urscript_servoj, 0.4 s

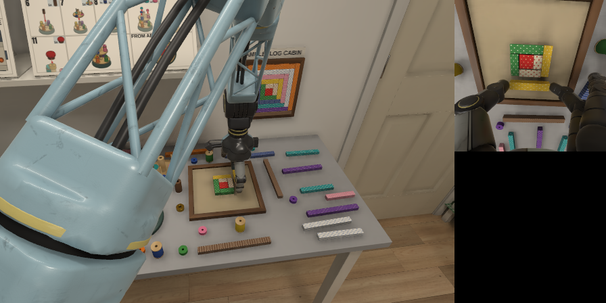R joints 17 52 18 101 -28 31 -2, 726 -38 51, 0 0 -100, 93 37 -1, 80, tips 0 -54 176, 30 114 166, 0 49 178, -30 113 166. Torso joints 541. Camera 92 -165 679, 75 19 -63, 25 -97 1
servoj([0.2890, 0.9134, 0.3110, 1.7667, -0.4947, 0.5441, -0.0429])
rq_move(121)
set_thumb([0.000, -0.054, 0.176])
set_index([0.030, 0.114, 0.166])
set_middle([0.000, 0.049, 0.178])
set_ring([-0.030, 0.113, 0.166])
set_torso([0.541])

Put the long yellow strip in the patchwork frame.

servoj([0.2889, 0.9419, 0.3089, 1.7583, -0.4940, 0.5268, -0.0465])
rq_move(146)
set_thumb([0.000, -0.052, 0.176])
set_middle([0.000, 0.046, 0.178])
set_ring([-0.030, 0.114, 0.166])
